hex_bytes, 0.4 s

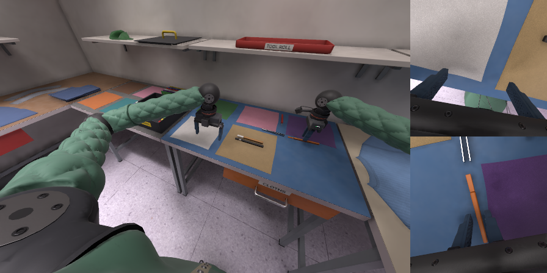R 529 477 546, 0 100 0, 39 0 92, 23. L 14 437 520, 0 100 0, 91 0 -41, 110. Base. Camera 1268, 0 66 76, 100 0 0

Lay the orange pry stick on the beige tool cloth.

80E7FD890800800800CAD800800800800800800000800800800
